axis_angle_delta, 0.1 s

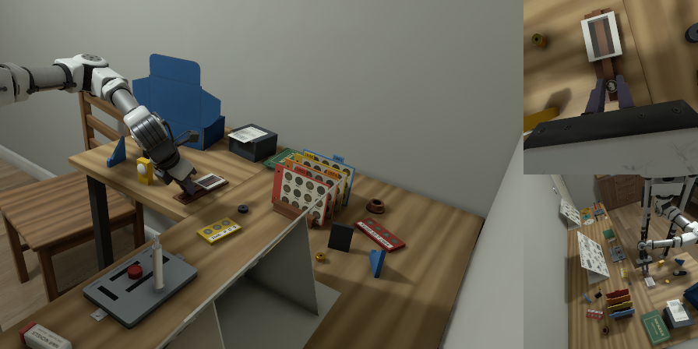R 712 -11 32, 44 28 -85, 54 -84 0, 20. Base. Camera 552 -963 606, 32 82 -48, 95 -31 9

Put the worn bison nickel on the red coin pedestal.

position: 0.0 0.0 2.0; rotation: -0.24 -0.91 -0.33 0.1; gripper: 0.0
